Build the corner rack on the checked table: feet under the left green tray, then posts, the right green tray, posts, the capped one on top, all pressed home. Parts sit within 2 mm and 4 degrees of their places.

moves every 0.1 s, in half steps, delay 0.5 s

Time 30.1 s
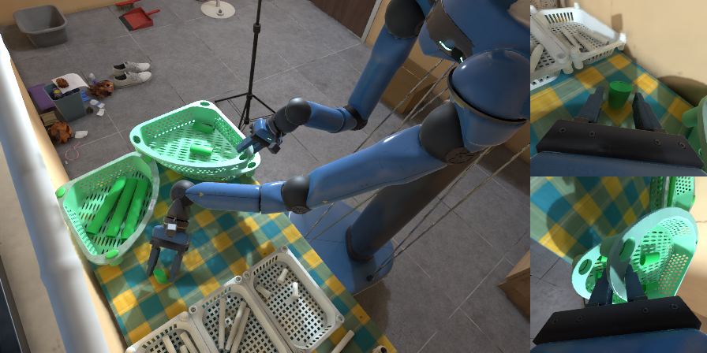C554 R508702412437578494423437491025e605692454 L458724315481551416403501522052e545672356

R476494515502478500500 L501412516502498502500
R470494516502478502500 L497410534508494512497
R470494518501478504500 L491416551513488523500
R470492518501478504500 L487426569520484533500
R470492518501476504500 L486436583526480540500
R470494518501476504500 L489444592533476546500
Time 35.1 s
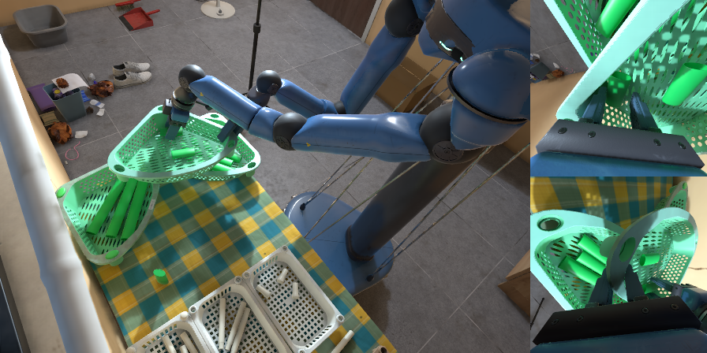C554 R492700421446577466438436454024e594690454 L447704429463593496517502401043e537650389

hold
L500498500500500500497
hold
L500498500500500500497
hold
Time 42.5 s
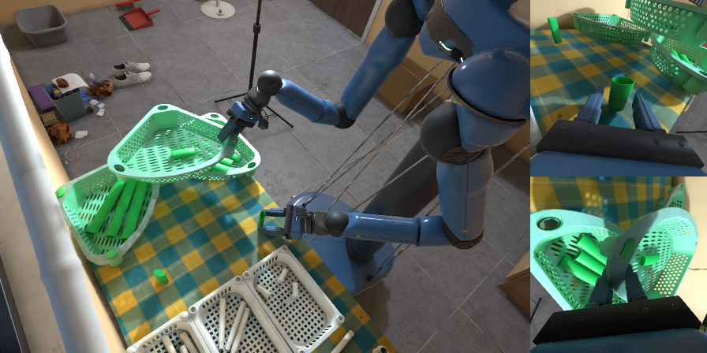C554 R492700421445576465439435454025e594691454 L526725363408535516517500599051e653676340

L475462495558466467500
L465470491563458464500
L459474489562450466500
L457480489560444468500
L454486486557438471500
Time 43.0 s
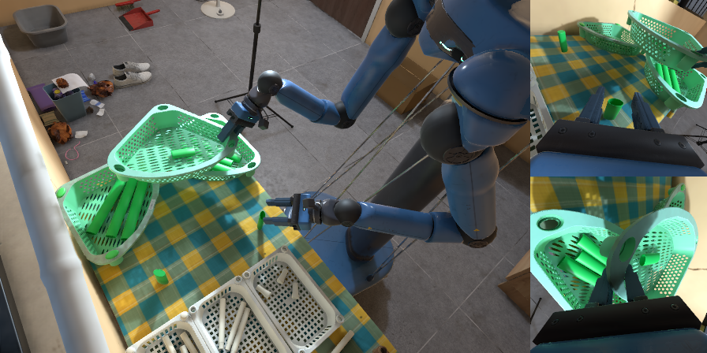C554 R492700421445576465439435454025e594691454 L527707362409539515510486598045e659672339

L452490486554434475500
L450494485551430480500
L448498483548426484500
L447500480543424489500
L447502480540422494500
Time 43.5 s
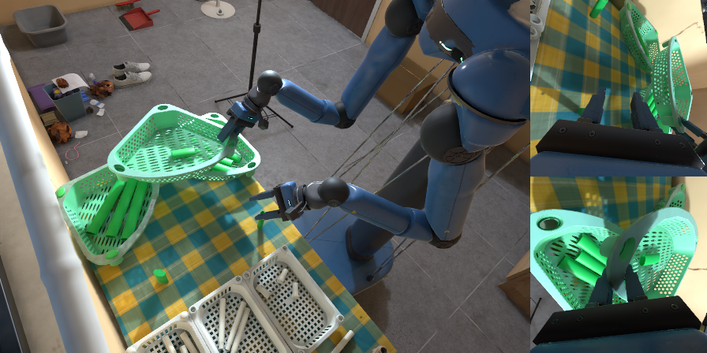C554 R492700421445576465439435454025e594691454 L517700360420560506459439567045e643682342

L447506480537418500500
L447508480534418505500
L447510479530418511500
L448514477527416516500
L448516477524418521500
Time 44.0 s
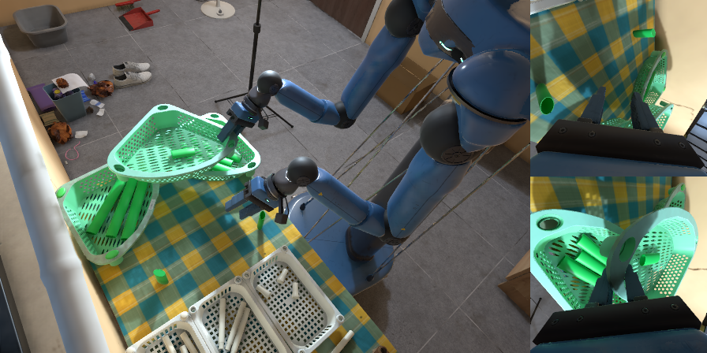C554 R492700421445576465439435454025e594691454 L502699355433573485427432492045e614691347

L448516477521420527500
L448518475518420532500
L449520473517420536500
L451522473514422542500
L453524472511424545500
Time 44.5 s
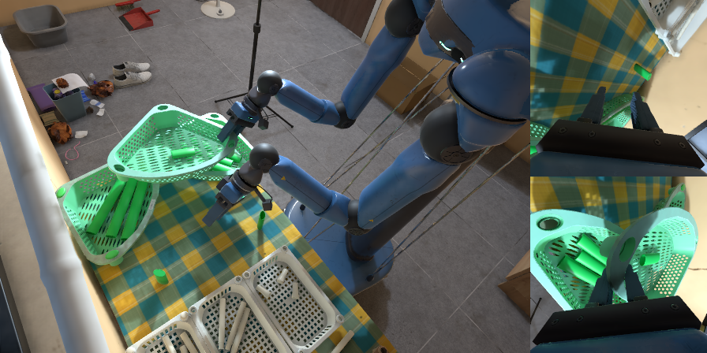C554 R492700421445576465439435454025e594691454 L487703349448576460468439427045e590691353

L456526468508428549500
L458526465505430552500
L465526462503434554500
L471526461499444551500
L483522466498460538500
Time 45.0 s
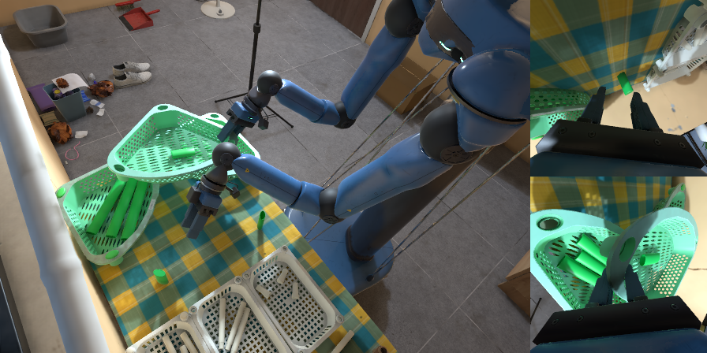C554 R492700421445576465439435454025e594691454 L473708341464568436548455425045e572686358

L491516474499476522500
L497510485502490511500
L501504496501498504500
hold
R500494500
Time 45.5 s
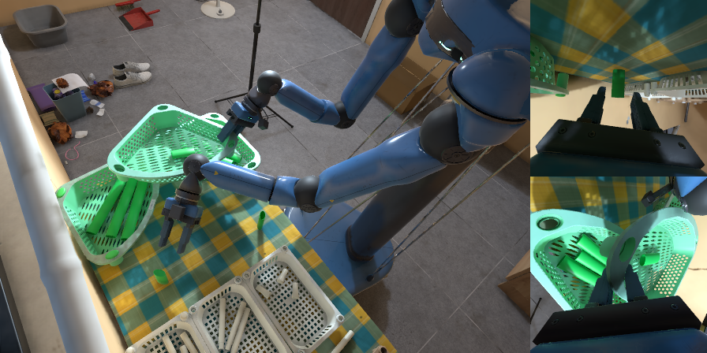C554 R492700421446576465439436454025e594691454 L463716331478555420595493469045e555678361

hold
hold
hold
hold
hold
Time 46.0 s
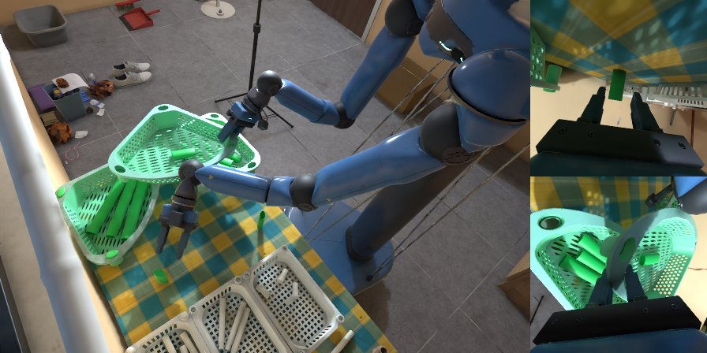C554 R492700421446577467438437453025e594691454 L462717328480554418597500477045e551676360

L496506489500502500500
L493514474500504500500
L491522463
L490524459502502500500
L491520465
L493516474
L494510480
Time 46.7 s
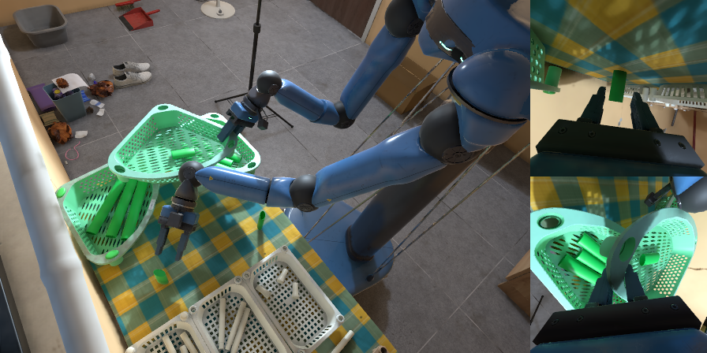C554 R492700421446577466439437453025e594690454 L462719327479554418597500475045e552676360

L497508485
L497504493
hold
L500498500
L502500500500500500497
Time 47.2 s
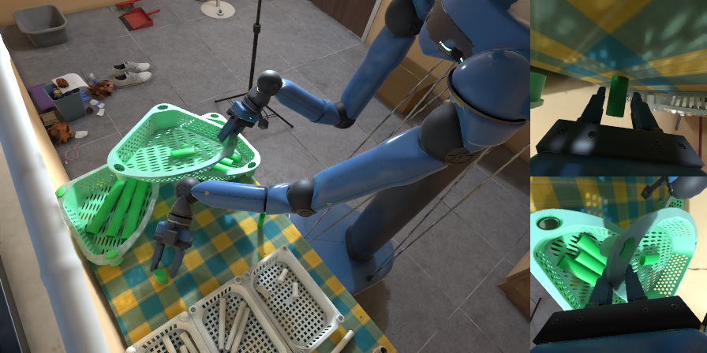C554 R492700421445576465439435454025e594691454 L459725318478554419597500474045e550675356

hold
hold
L500498500
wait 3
L500498500500500500497
hold
L500500500500500500497
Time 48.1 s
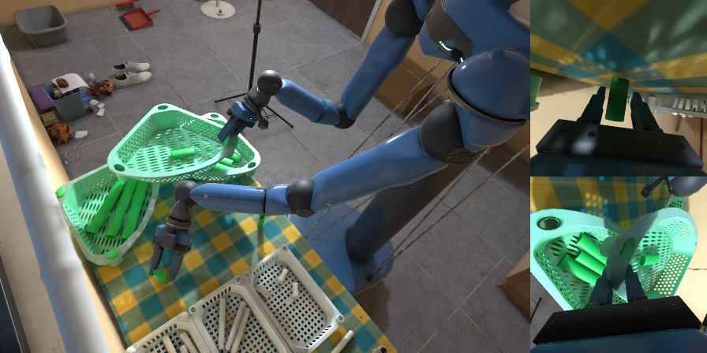C554 R492700421446576465439435454025e594691454 L459726316478554419597500474045e549674355

hold
L502500500500500500497
hold
L500498500500500500497
L500498500
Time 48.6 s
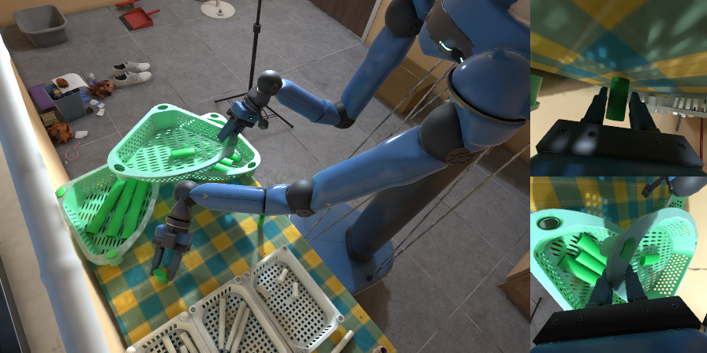C554 R492700421445576465439435454025e594691454 L459725316478555419597500474039e549674355

L500498498500500500497
hold
L500500500
hold
hold
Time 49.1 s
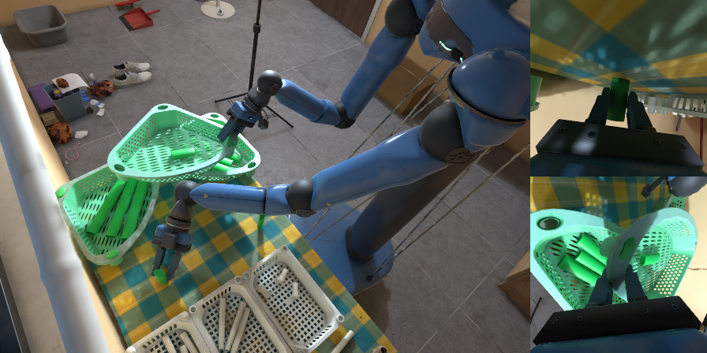C554 R492700421445576465439435454024e594691454 L459725316478555419597500474032e549674355

hold
L502484500502500500500
L502472500508500500500
L505482505531500500500
L508496510553498501500
L513506517571494501500
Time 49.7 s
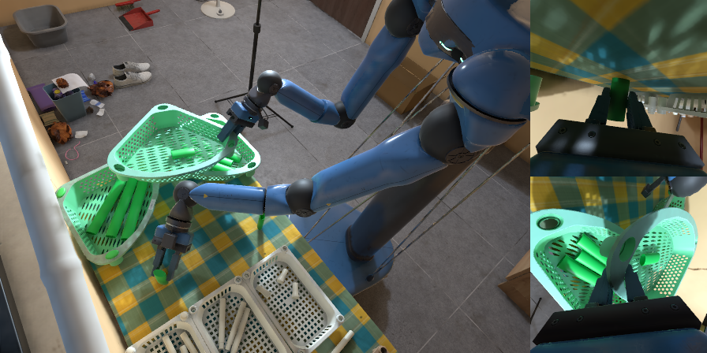C554 R492700421445576465439435454024e594691454 L459725316478555419597500474032e549674355

L515508524584492498500
L519508527589492494500
L520506529590490491500
L520506529589488486500
L520502529587488484500
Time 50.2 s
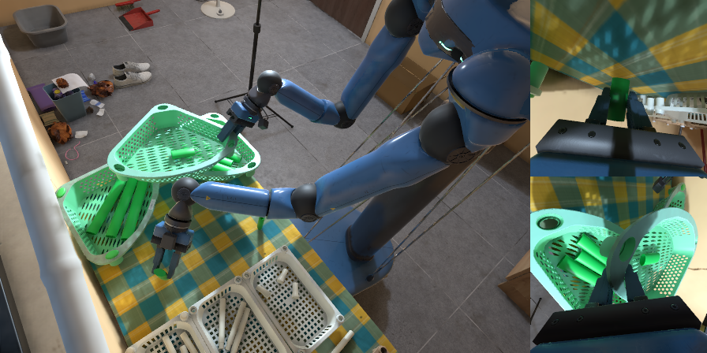C554 R492700421446576465439435454024e594691454 L460722317478571433597506475032e552677352

L519502525580490480500
L514504519570492480500
L510512512546494487500
L505518505522496494500
L502514502
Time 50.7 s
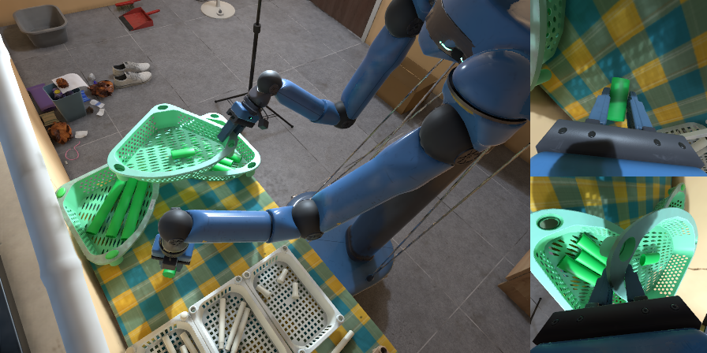C554 R492700421445576465439435454024e594691454 L465724325487599505599513494032e550675338

L502504500502500498500
hold
hold
hold
hold
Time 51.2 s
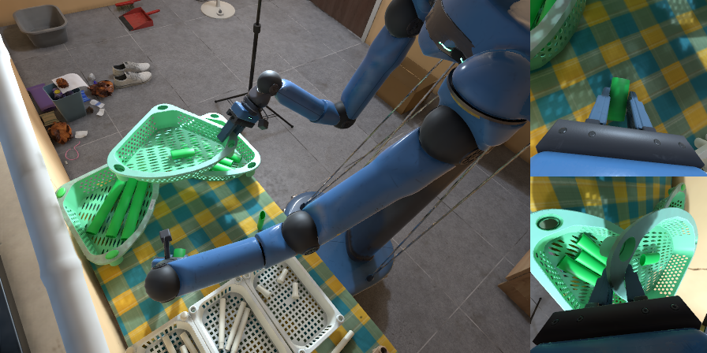C554 R492700421446576465439435454024e594691454 L468727329497584554600501504032e544667327

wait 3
L500506500
L500510500
L500512500
L500512500
hold
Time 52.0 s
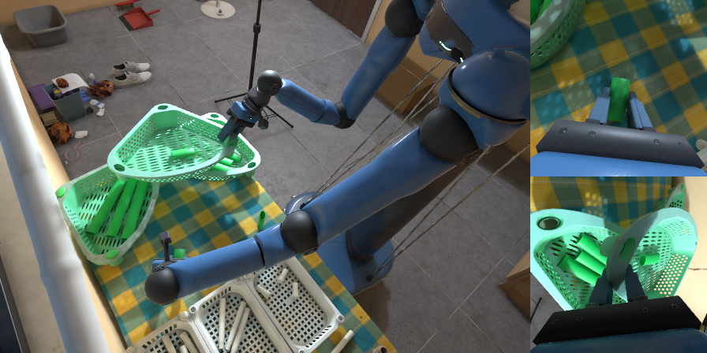C554 R492700421445576465439435454024e594691454 L468728329498584554600500504032e543666326

hold
hold
hold
L500500500500500500512
hold
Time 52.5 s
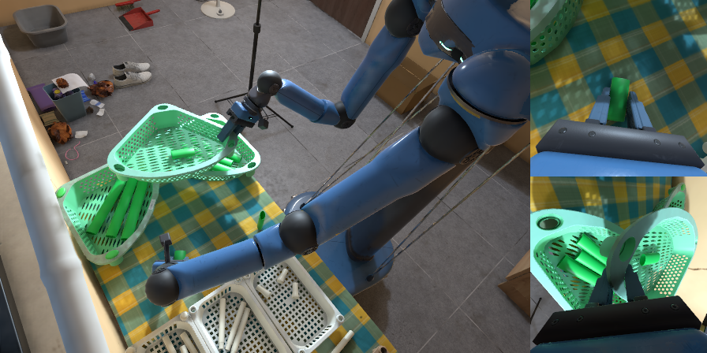C554 R492700421445576465439435454024e594691454 L468731329498584555600500504032e542665326

hold
hold
hold
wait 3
L500494498486500499500
L500488498472500498500
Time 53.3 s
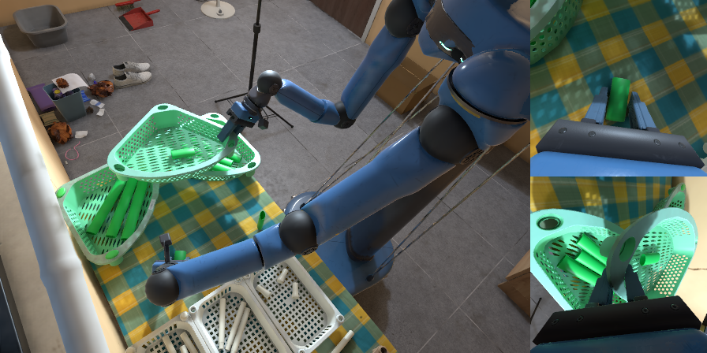C554 R492700421445576465439435454024e594691454 L468731329498584555600500504044e542665326

L502488498460500498500
L502490498447500499500
L502492498443500498500
L501496496441500498500
L499502496441500498500
L501508496444500496500
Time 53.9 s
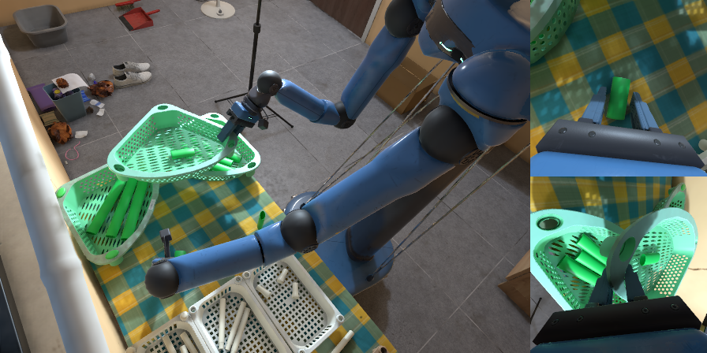C554 R492700421446576465439436454024e594691454 L468729329498589545600500504044e544668329

L501508496446500497500
L501510496449500497500
L500510498463500500500
L500508498478500499500
L502506498488500499500
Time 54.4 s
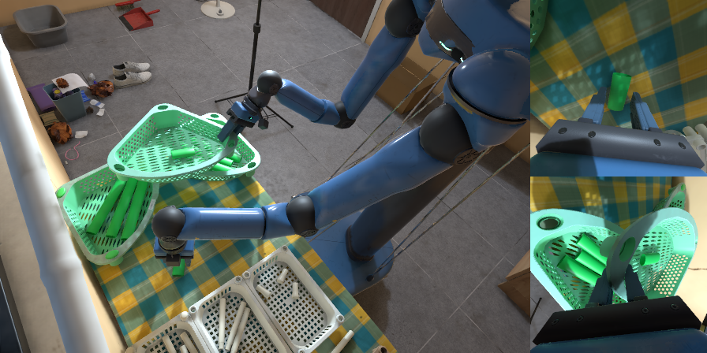C554 R492700421445576465439435454024e594691454 L468728328500600494600500505044e547673342

L500502500496500501497
hold
hold
L502498500
L502498500500500500497
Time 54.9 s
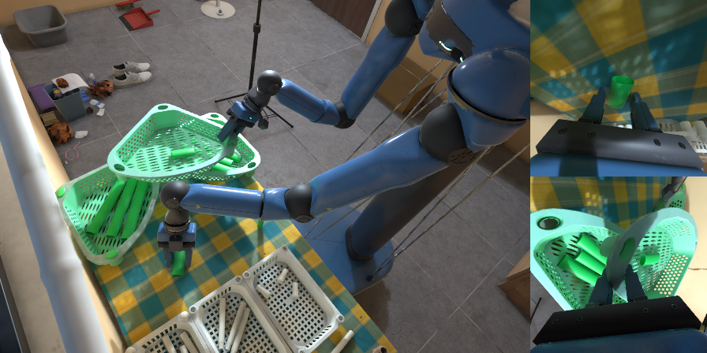C554 R492700421445576465439435454024e594691454 L468731327502590456600500505044e547673351

hold
L500500500500500500497
hold
L500498500500500500497
hold
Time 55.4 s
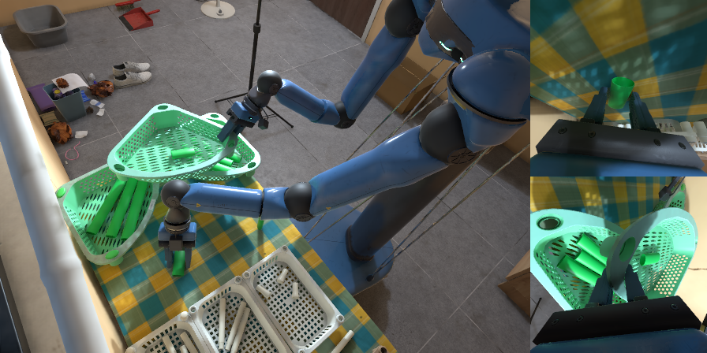C554 R492700421446576465439435454024e594691454 L468731327502589454600500505041e547673351

L500500500500500500497
hold
hold
hold
L502482500
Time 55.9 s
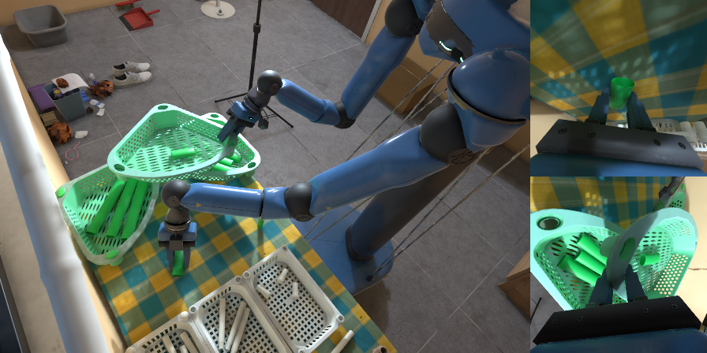C554 R492700421446576465439435454024e594691454 L468731327502589454600500505032e547673351

L502466500500502498500
L498462498498518491500
L497466495494536482500
L495472495487554473500
L491476492485566464500
L490482490484572458500
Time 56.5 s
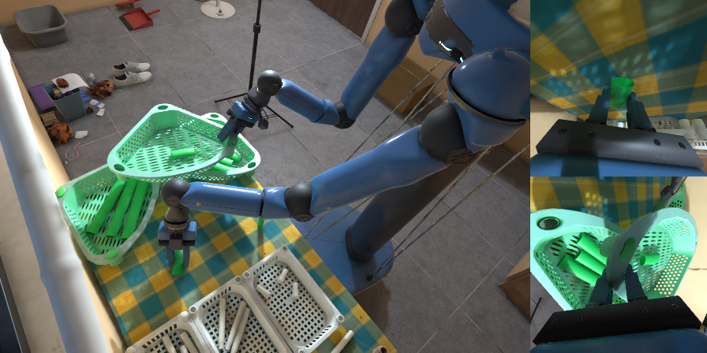C554 R492700421446576465439435454024e594691454 L468729327502589454600500505032e547673351

L488486489482572457500
L488488489483570455500
L490490490481570453500
L490492490480568451500
L490494490480566449500
